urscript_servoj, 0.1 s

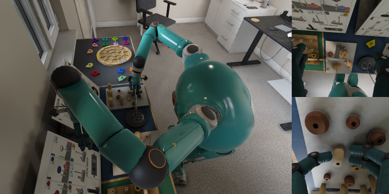R joints 108 74 -85 132 75 -69 -33, 431 -151 13, 18 10 -98, -50 87 0, 28, tips 0 -23 130, 12 22 131, -12 22 131. L joints 144 87 -89 93 -66 105 -31, 499 322 289, 0 0 -100, 36 -93 0, 126, tips 0 75 145, 12 -74 147, -12 -74 147. Torso joints 353. Base. Camera 258 621 822, 7 -68 -73, -99 -14 4
servoj([1.8816, 1.2915, -1.4788, 2.3101, 1.3135, -1.2117, -0.5826]) # right
rq_move(198) # right
set_thumb([0.000, -0.023, 0.130]) # right
set_index([0.012, 0.022, 0.131]) # right
set_middle([-0.012, 0.022, 0.131]) # right
servoj([2.5166, 1.5103, -1.5598, 1.6154, -1.1562, 1.8410, -0.5364]) # left
rq_move(0) # left
set_thumb([0.000, 0.075, 0.145]) # left
set_index([0.012, -0.074, 0.147]) # left
set_middle([-0.012, -0.074, 0.147]) # left
set_torso([0.353])
set_base([0.000, 0.000, 0.0000])

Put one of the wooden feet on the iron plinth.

rq_move(214) # right
set_thumb([0.000, -0.019, 0.130]) # right
set_index([0.012, 0.017, 0.131]) # right
set_middle([-0.012, 0.017, 0.131]) # right
